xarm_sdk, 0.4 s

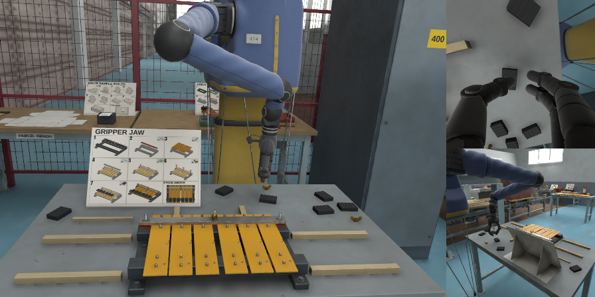R 447 -46 99, -5 -3 -100, -94 35 4, 21, tips 0 -22 176, 15 21 178, -15 22 178. Base. Camera 1698 -451 607, -94 17 -30, 17 98 5
arm.set_servo_cartesian([447.5, -46.5, 98.8, 177.7, -2.4, -110.1])
arm.set_gripper_position(119)
arm.move_thumb(0.0, -22.4, 176.1)
arm.move_index(15.2, 21.3, 177.8)
arm.move_middle(-15.2, 21.5, 177.5)
base.move(0.0, 0.0, 0.0)

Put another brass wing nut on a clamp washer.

arm.set_servo_cartesian([386.3, 8.0, 64.8, 177.3, -3.2, -120.6])
arm.set_gripper_position(122)
arm.move_thumb(0.0, -22.7, 176.2)
arm.move_index(15.2, 21.7, 177.9)
arm.move_middle(-15.2, 21.9, 177.7)
base.move(-0.1, 0.1, 0.0)
